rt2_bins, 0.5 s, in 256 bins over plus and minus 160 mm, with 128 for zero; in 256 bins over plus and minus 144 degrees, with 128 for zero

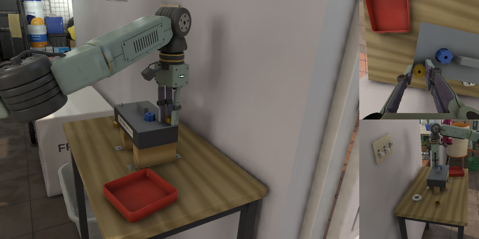R 752 -269 920, 0 0 -100, 7 100 0, 27. Camera 263 -825 1214, 63 67 -38, 74 -67 3

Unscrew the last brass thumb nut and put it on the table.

0 128 128 128 128 128 113 176
